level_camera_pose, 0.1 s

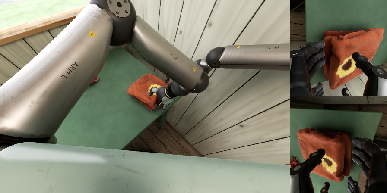R 160 554 429, -34 90 28, 68 44 -59, 60, tips 0 -40 145, 23 38 146, 0 38 146, -23 38 147. L 61 553 332, -34 90 29, -68 -44 58, 61, tips 0 40 145, 23 -38 147, 0 -38 147, -23 -38 146. Base. Head 5 57. Camera 652, 0 84 54, 100 0 0
R540638357466590528568544441060t500500500i500500500m500500500r500500500 L515638333466590529432456558061t500500500i500500500m500500500r500500500 B500500500 E500500

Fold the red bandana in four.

R540632358470592525570539440061i500501500m500501500 L515632333470592525431461561061m500500499 E500499
